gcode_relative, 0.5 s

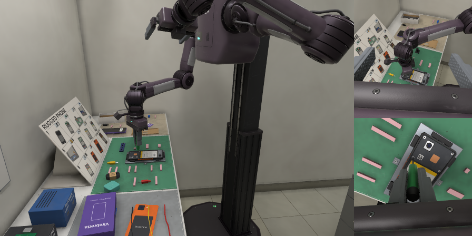R 437 -23 103, 1 0 -100, 37 -93 1, 14. L 352 174 557, 15 -88 -45, -99 -11 -13, 110. Base. Camera 566 939 562, -30 -89 -34, -95 32 0

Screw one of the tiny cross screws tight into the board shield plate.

T1 G91 G1 X-0.7 Y1.8 Z0.4 A0.1 B0.1 C-57.4 S0.1
